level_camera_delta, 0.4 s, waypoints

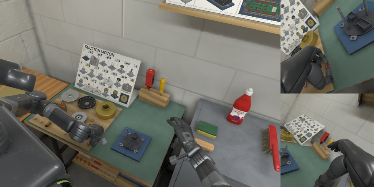R 194 716 579, -23 76 61, -16 -64 75, 96, tips 15 -12 123, 21 106 124, 4 106 125, -13 107 122, -28 104 102. L -162 841 606, -6 100 3, -37 0 -93, 7, tips 18 -31 107, 18 -62 108, 7 -44 64, -10 -41 57, -22 -41 52. Base. Camera 868, 4 64 77, 100 -7 0

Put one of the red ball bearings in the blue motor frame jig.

R500500500t500500500r500500500 L535425503500522500493t500496498i501505498m500500499r500499499l500499499 B500500500
